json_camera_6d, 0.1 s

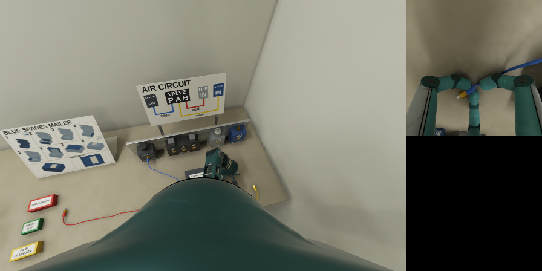R 136 216 899, 7 47 88, -97 -17 17, 16, tips 0 -16 136, 18 10 132, -11 7 136. Base. Camera 1673, 0 -53 -84
{"arm": {"position": [0.136, 0.216, 0.899], "rotation": [-0.229, 0.864, -0.448, -0.971, -0.171, 0.166], "gripper": 0.016, "thumb": [0.000, -0.016, 0.136], "index": [0.018, 0.010, 0.132], "middle": [-0.011, 0.007, 0.136]}, "base": [0.000, 0.000, 0.000]}

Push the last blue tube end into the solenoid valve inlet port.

{"arm": {"position": [0.137, 0.218, 0.904], "rotation": [-0.230, 0.867, -0.443, -0.971, -0.170, 0.170], "gripper": 0.001, "thumb": [0.000, -0.012, 0.133], "index": [0.014, 0.008, 0.132], "middle": [-0.006, 0.004, 0.132]}, "base": [0.000, 0.000, 0.000]}
